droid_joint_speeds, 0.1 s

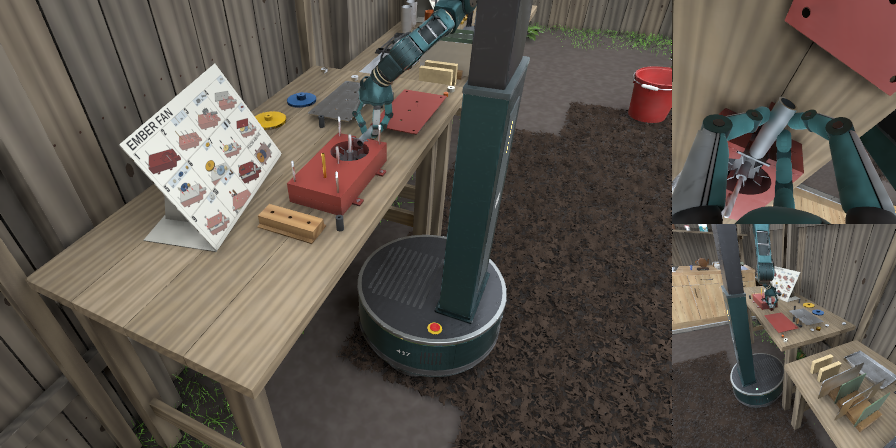R joints -77 -37 117 -44 -72 -89, 180 83 871, 6 6 -100, -100 3 -6, 20, tips 0 -27 153, 12 7 149, -12 7 148. Torso joints 835. Base. Camera -319 1186 1543, 39 -66 -64, -89 -46 -6

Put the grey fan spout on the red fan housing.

[-0.01, 0.02, -0.09, -0.02, 0.05, 0.06, 0.96, 0.000, 0.000, 0.000, 0.000, 0.000, 0.000, 0.000, 0.000, 0.000, 0.000, 0.000, 0.000, 0.00]
